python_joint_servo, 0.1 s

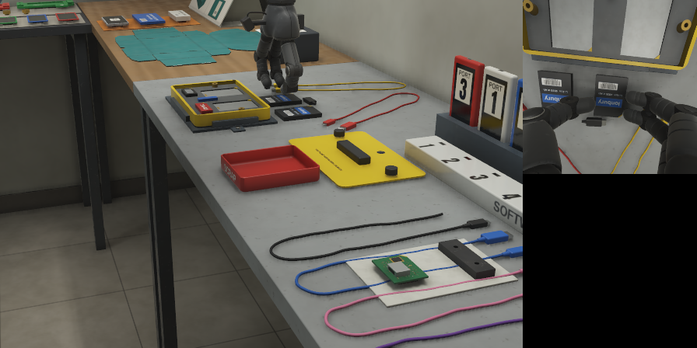R joints -33 126 21 102 -66 26 77, 693 -588 879, -1 1 -100, 68 73 0, 44, tips 0 -33 161, 15 33 162, -15 33 162. Torso joints 500. Base. Camera -637 -1196 1278, 83 41 -37, 44 -90 -1
arm.servo_j([-0.577, 2.207, 0.360, 1.775, -1.157, 0.451, 1.345])
arm.gripper.move(0.044)
arm.move_thumb(0.000, -0.033, 0.161)
arm.move_index(0.015, 0.033, 0.162)
arm.move_middle(-0.015, 0.033, 0.162)
torso.move(0.500)
base.move(0.000, 0.000, 0.000)

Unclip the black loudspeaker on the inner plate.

arm.servo_j([-0.531, 2.229, 0.342, 1.807, -1.158, 0.476, 1.161])
arm.gripper.move(0.029)
arm.move_thumb(0.000, -0.026, 0.159)
arm.move_index(0.015, 0.025, 0.160)
arm.move_middle(-0.015, 0.024, 0.160)
